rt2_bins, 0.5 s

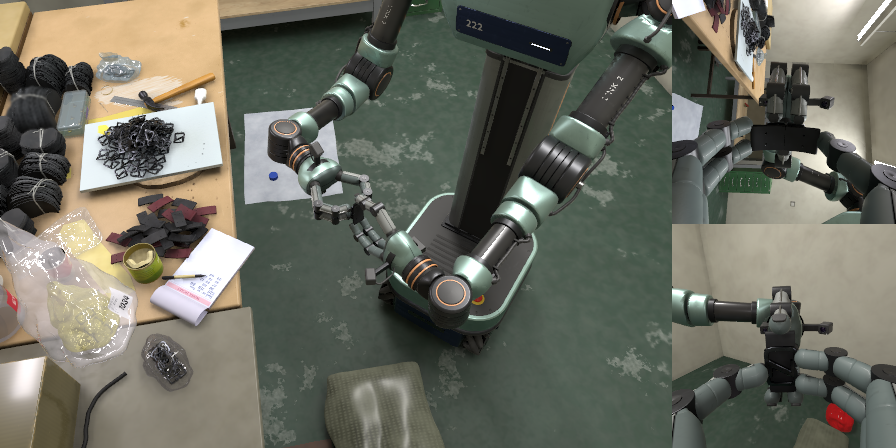R 539 -85 224, 29 96 -2, 96 -29 3, 21, tips 0 -22 129, 12 17 131, -12 17 131. L 542 -72 223, -32 -95 -1, -2 0 100, 57, tips 0 38 145, 12 -36 147, -12 -36 147. Camera 1045 251 985, -48 -37 -80, -57 82 -3

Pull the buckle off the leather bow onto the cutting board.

0 127 127 128 128 128 128 243 128 128 128 128 128 128 128 128 128 128 128 128 128 128 128 170 128 128 128 128 128 128 128 128 128
